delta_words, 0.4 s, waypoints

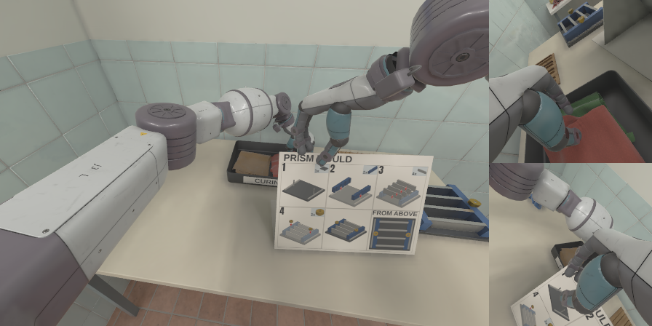R 147 247 331, 0 100 -1, -55 0 84, 26, tips 22 34 153, 30 81 154, 6 81 154. L 232 520 650, 0 100 0, -99 0 10, 16, tips 22 -33 153, 23 -84 155, 9 -54 93. Base. Head 6 40. Camera 589, 0 64 77, 100 0 0

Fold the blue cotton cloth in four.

R open 1t500500500i500500500m500501501 L left 62 up 101 near 3 open 1t500501500i500500500m500500500 B500500500
